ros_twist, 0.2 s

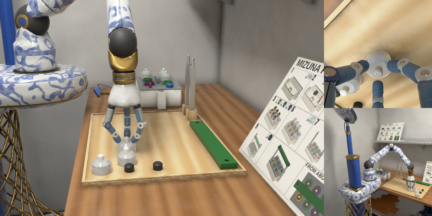R 352 -380 54, 1 -2 -100, 93 37 0, 32, tips 0 -24 147, 21 12 146, -21 12 146. Base. Camera 315 -1283 394, 14 95 -28, 99 -15 0

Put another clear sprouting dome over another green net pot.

twist: {linear: {x: 0.000, y: -0.001, z: -0.002}, angular: {x: 0.00, y: 0.00, z: 0.00}}
gripper: {position: 0.023}
thumb: {thumb_x: 0.000, thumb_y: 0.025, thumb_z: 0.000}
index: {index_x: -0.020, index_y: -0.011, index_z: 0.000}
middle: {middle_x: 0.017, middle_y: -0.008, middle_z: -0.001}
cmd_vel: {linear: {x: 0.000, y: 0.000}, angular: {z: 0.00}}
